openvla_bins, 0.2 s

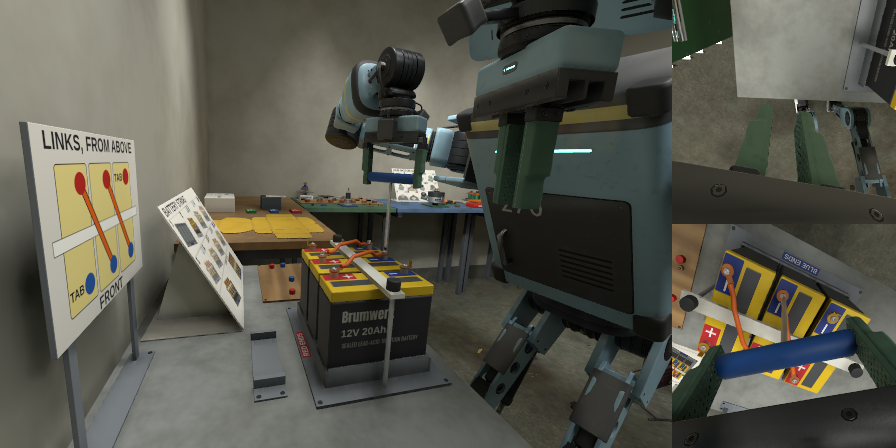R 111 -88 634, -5 98 18, 81 15 -56, 99. L 168 -28 292, -5 98 19, -11 -20 97, 20. Base. Camera 352, 5 -98 -19

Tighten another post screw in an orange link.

128 129 128 130 88 121 207 128 128 128 128 128 128 46 128 128 128
